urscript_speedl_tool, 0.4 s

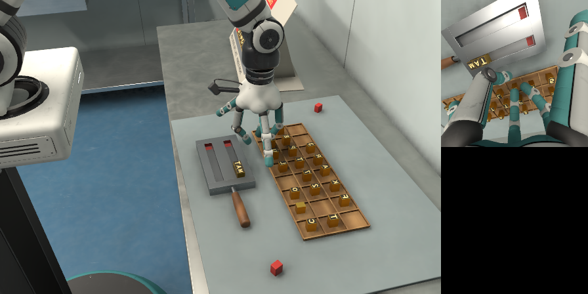R 60 582 784, -4 100 -3, 88 5 46, 24, tips 0 -20 147, 112 -36 130, 11 16 146, -12 16 146, -113 -37 129. Base. Camera 656, -2 61 79, 100 4 0

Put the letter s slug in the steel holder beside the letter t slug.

speedl(in_tool([0.096, 0.212, 0.002, -0.01, 0.00, 0.06]), a=5)
rq_move(216)
set_thumb([0.000, 0.000, 0.000])
set_index([0.000, 0.000, 0.000])
set_middle([0.000, 0.000, 0.000])
set_ring([0.000, 0.000, 0.000])
set_little([0.000, 0.000, 0.000])
set_base([0.000, 0.000, 0.000])
